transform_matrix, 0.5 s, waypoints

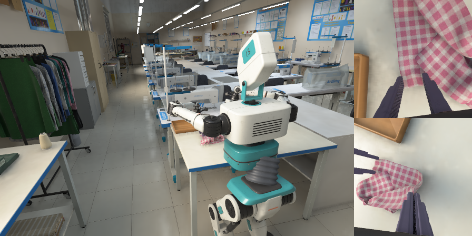R 523 -131 126, 4 34 -94, 17 -93 -33, 2. L 546 72 29, 1 -26 -97, -100 -5 0, 41. Base. Camera -758 658 743, 89 -26 -37, -30 -95 -5
right matrix: 0.984 0.174 0.039 0.523 0.151 -0.929 0.338 -0.131 0.095 -0.327 -0.940 0.126; gripper: 0.002
left matrix: 0.046 -0.999 0.014 0.546 -0.965 -0.048 -0.257 0.072 0.257 -0.002 -0.966 0.029; gripper: 0.041
base: 0.000 0.000 0.000

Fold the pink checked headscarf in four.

right matrix: 0.984 0.176 0.039 0.523 0.152 -0.929 0.338 -0.131 0.096 -0.327 -0.940 0.126; gripper: 0.000
left matrix: 0.074 -0.997 0.017 0.546 -0.966 -0.076 -0.246 0.073 0.247 0.002 -0.969 0.022
